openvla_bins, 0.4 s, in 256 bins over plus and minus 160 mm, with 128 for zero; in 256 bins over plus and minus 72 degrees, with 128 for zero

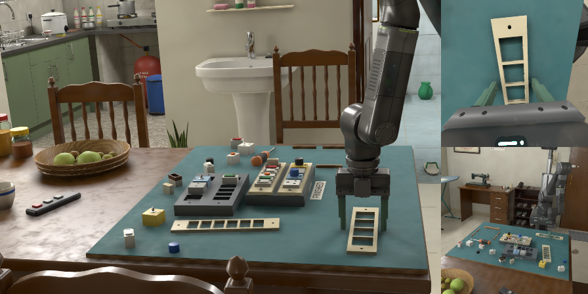R 308 166 1383, 7 96 27, 97 0 -26, 74. Base. Camera 573, -7 -96 -26

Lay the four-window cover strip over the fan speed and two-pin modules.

128 129 129 128 128 128 78 128 128 128
